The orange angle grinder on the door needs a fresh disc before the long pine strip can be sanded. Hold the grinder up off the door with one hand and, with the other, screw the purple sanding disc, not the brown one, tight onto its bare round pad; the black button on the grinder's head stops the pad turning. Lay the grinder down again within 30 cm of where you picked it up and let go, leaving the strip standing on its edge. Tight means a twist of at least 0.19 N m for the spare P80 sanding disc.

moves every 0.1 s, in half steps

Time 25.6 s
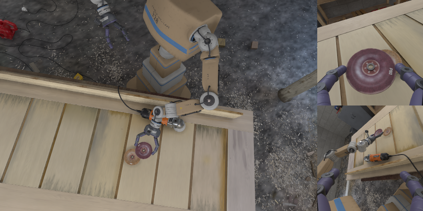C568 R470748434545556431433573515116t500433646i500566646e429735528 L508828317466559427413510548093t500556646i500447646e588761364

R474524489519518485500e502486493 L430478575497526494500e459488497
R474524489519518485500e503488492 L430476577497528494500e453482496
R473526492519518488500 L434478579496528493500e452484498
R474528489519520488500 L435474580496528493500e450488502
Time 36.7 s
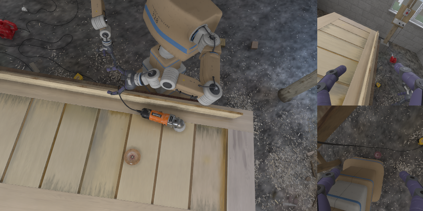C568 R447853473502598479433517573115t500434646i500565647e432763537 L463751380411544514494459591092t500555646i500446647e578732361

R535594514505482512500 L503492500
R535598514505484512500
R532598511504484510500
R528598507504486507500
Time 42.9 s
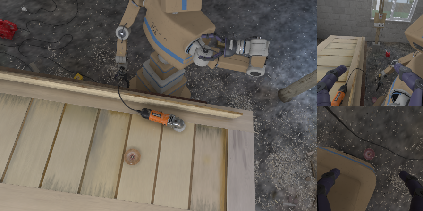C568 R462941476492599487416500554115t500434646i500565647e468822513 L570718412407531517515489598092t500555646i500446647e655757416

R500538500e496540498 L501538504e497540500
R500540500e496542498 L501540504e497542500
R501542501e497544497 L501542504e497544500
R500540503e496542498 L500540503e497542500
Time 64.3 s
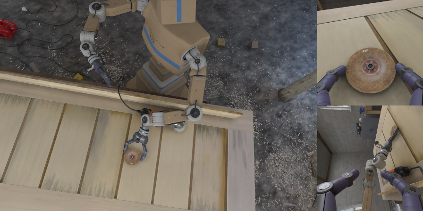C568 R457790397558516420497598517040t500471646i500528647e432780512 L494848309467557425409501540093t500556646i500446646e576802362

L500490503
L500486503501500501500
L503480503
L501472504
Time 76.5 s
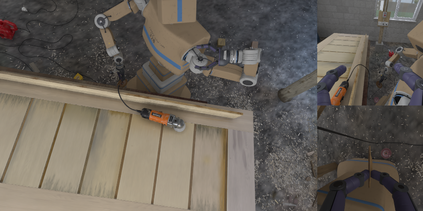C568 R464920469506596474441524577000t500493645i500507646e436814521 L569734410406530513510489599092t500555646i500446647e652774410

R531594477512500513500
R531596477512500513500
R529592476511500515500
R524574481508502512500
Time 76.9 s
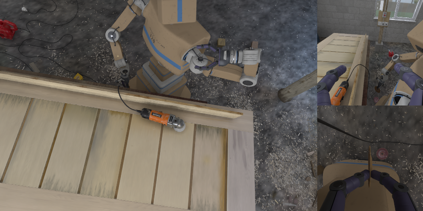C568 R470940464497599483439511579000t500493645i500507646e454829508 L569734409406530513511489599092t500555646i500446647e652773410

R517550490507502507500e573542477
R507524496
hold
hold
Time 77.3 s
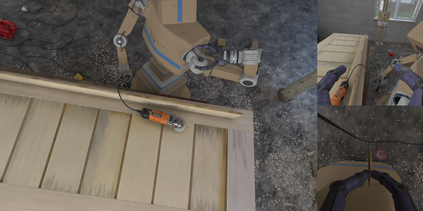C568 R472948463494599487440507580000t500493645i500507646e464834505 L568734409406530513511489599092t500555646i500446647e652773409

R499496501499500501500
hold
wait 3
R500498500
hold
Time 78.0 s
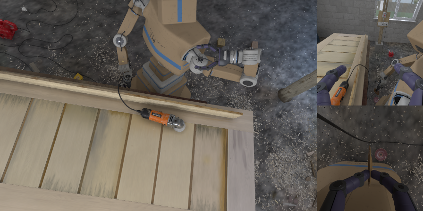C568 R472947462493599486440507579000t500493645i500507646e464834505 L568734409406530514511489599092t500555646i500446647e652774409

R500498500
R500498500
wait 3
L498496504
L498494504e507498526
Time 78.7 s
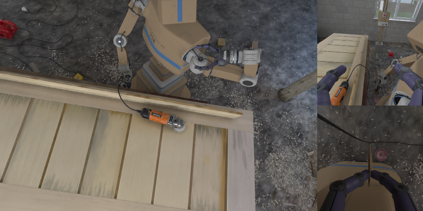C568 R472947462493599486440507579000t500493645i500507646e464834505 L568734409406530514511489599092t500555646i500446647e652773409

L498494504500498500500e512496546
L501496504e514496560
L506498503500498500500e511494563
L510500505e508496560
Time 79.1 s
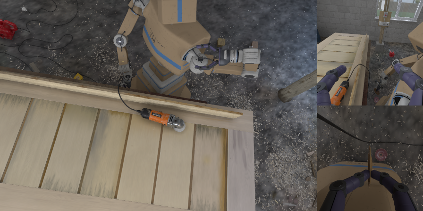C568 R472948462493599486440507579000t500493645i500507646e464834505 L569734409406530512509489599092t500555646i500446647e655772421

L511500506500498503500e505498550
L508500506e503500533
hold
hold
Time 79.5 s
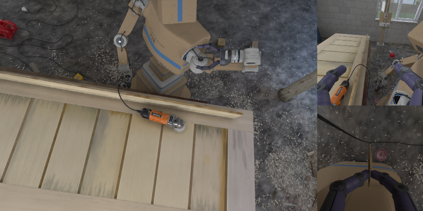C568 R472947462493599486440507579000t500493645i500507646e464834504 L570734410405529511508489599092t500555646i500446647e655772428

hold
hold
hold
R501504501e499506499 L501502504e499504501
R501512501e499514499 L500510503e499512501
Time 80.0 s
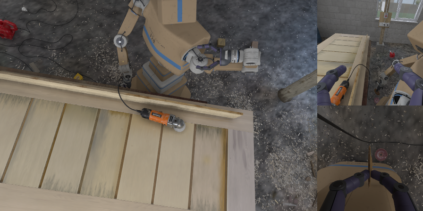C568 R472949462493599486440507580000t500493645i500507646e464835504 L570735410405529511508489599092t500555646i500446647e655773428

R501520501e497522497 L500520503e499522499
R499528501e496530498 L500528503e497532497
R501538501e497540497 L500536503e497540497
R501544501500500500500e500544497 L500542503e496546498
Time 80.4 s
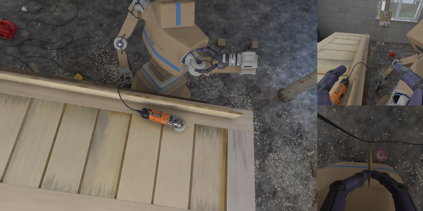C568 R472956462493599486440507579000t500493645i500507646e464841504 L570742410405529511508489599092t500555646i500446647e655779428

R501550501e507548496 L500550503e499552501
R501548501e503548497 L500548503e497548500
R500542500e497546497 L500544503e496544498
R499538501500500500500e493542498 L500538503e494542497
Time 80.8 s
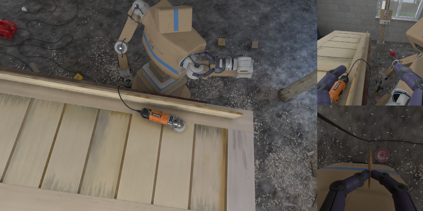C568 R473965462493599486440507579000t500493645i500507646e464851503 L570752409405529511508489599092t500555646i500446647e654790428

R500540503e493542498 L498538504501500499500e494542497
R500542503e493544498 L500540503e494544497
R501538501e490542498 L501538504e496544496
R501538501e493542498 L501538504e496544496
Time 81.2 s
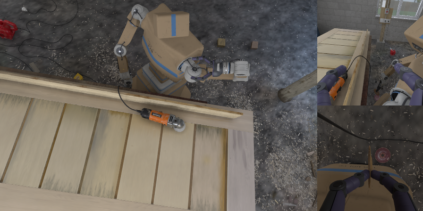C568 R473975463494599487440507579000t500493645i500507646e463861503 L570762410405530512508488599092t500555646i500446647e653800428

R500538500e493542498 L500538503e494544497
R500542500e494544497 L500540503e494544497
R501540501e492544497 L500540503e493546495
R501540501e493544498 L500540503e493546495
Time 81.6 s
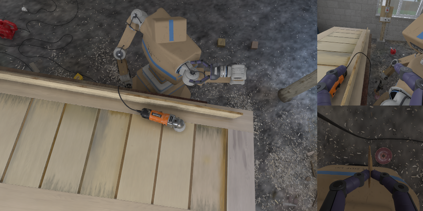C568 R473983463494599487440507579000t500493645i500507646e461870503 L569770409405529512508488599092t500555646i500446647e652809427

R500540503e492544500 L500538503499500499500e493544495
R499540501e492544497 L500540503e493544495
R500538500e490542498 L500538503e493544495
R501540501e492544497 L501540504e493546495
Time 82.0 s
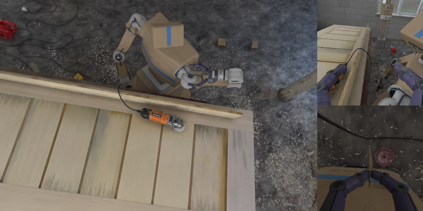C568 R473993463493599486440507579000t500493645i500507646e459879502 L569780409405530511508488599092t500555646i500446647e651819426

R501540501e492544497 L501538504e493546495
R501544501e494546497 L500542503e493550495
R501542501e493546498 L500540503e493548495
R501540501e492544497 L501540504e493546495
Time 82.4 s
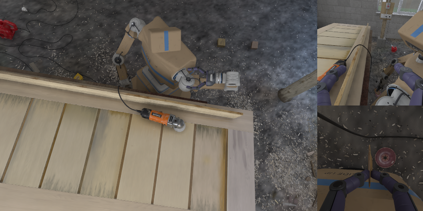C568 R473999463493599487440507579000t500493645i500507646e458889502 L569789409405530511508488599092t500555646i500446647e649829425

R501540501e489544497 L501540504e493546495
R500540500e489546497 L500540503e492548494
R500540500e489546497 L500538503e492548494
R499538499e487544498 L501538504e493548493
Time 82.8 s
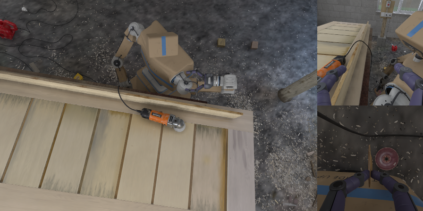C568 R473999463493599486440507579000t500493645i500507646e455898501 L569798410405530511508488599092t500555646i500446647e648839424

R497534500e485542498 L504534504e492546491
R497524500e482536498 L504526504499500501500e492536491
R499516499e487524498 L501516504e495524494
R499508499e497512497 L501508504
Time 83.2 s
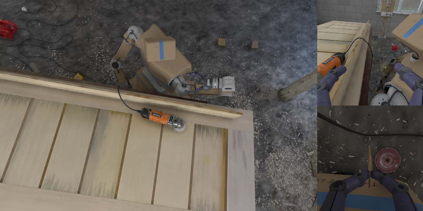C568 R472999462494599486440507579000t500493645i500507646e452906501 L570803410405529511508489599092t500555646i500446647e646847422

R499500499
hold
L500498503
hold
hold
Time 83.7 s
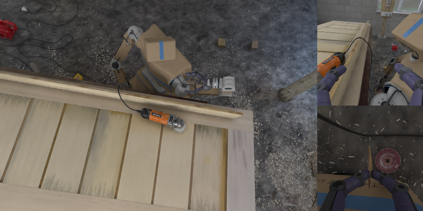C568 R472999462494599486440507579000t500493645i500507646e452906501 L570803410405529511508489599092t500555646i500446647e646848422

R500502503
R500506503
R499508501
R499508501499498499500
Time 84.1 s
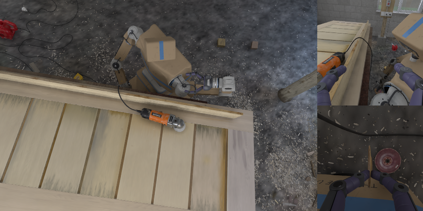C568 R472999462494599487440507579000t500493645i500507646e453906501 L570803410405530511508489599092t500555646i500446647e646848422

R500508503
R500510503
R499510501
R499508501501498499500
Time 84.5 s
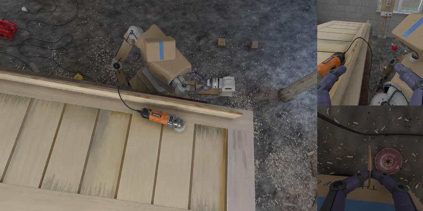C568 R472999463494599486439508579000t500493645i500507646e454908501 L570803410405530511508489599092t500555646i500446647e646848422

R499508501e508508506
R500508503e508512509
R500510503499500499500e510510508
R499510501
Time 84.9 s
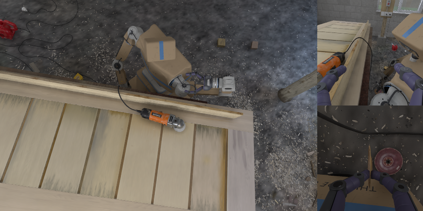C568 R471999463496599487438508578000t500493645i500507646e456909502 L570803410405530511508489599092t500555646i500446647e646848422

R499508501
R500508503501498499500
R501508501
R501508501
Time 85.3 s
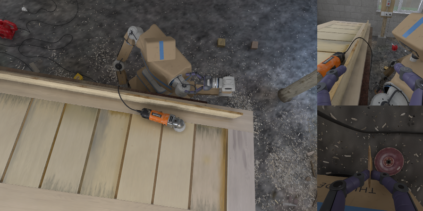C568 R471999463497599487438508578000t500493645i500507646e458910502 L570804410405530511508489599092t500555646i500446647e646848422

R499508501499500499500
R497508503499498499500
R500508503
R500508503
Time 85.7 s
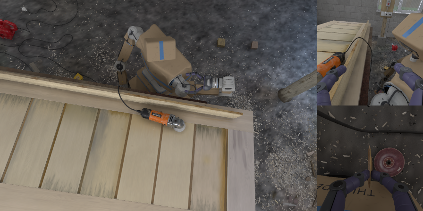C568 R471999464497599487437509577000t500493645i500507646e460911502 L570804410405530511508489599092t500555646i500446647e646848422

R501508501501500499500
R499508501
R499508501
R500506500499498499500
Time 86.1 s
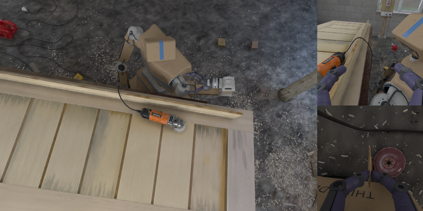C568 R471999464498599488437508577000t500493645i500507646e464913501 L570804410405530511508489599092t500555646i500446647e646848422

R500502500
R499502501500500500500
R501502501
R501502501
